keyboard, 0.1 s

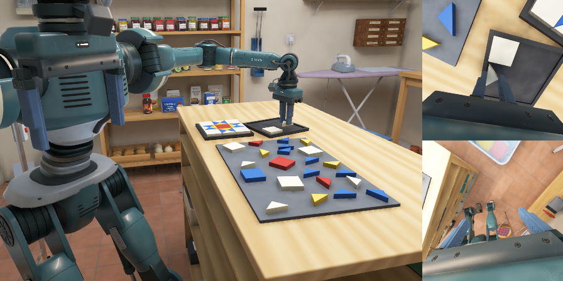R -174 123 416, 0 100 0, -54 0 -84, 110. L 270 326 1150, 0 100 0, -46 0 89, 25. Base. Camera 376, -1 33 94, 100 2 0

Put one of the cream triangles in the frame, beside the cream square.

L> x7
